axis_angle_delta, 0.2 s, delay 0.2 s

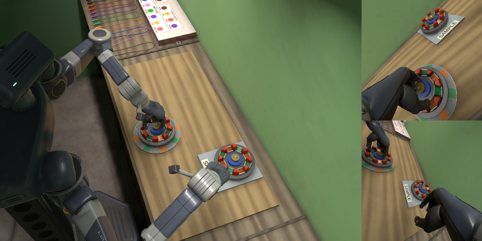R 500 -282 997, 0 0 -100, 71 70 0, 13, tips 15 28 124, 15 67 125, 6 44 74, -10 40 66, -21 39 60. L 414 91 885, -21 3 -98, -97 13 21, 29, tips 15 -20 125, 13 -84 126, 6 -44 74, -10 -40 66, -21 -39 60. Base. Camera 226 -745 2011, 22 58 -79, 94 -34 0

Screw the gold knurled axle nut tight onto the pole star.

right position: -0.2 -0.1 0.1; rotation: 0.30 -0.95 -0.08 0.1; thumb: 0.0 0.1 0.0; index: 0.0 0.0 0.0; middle: 0.0 0.0 0.0; ring: 0.0 0.0 0.0; little: 0.0 0.0 0.0
left position: -2.2 -0.3 -0.2; rotation: -0.23 0.61 0.76 0.9; gripper: 2.0; thumb: 0.0 0.0 0.0; index: 0.3 1.8 -0.2; middle: 0.0 0.0 0.0; ring: 0.0 0.0 0.0; little: 0.0 0.0 0.0
base: 0.0 0.0 0.0
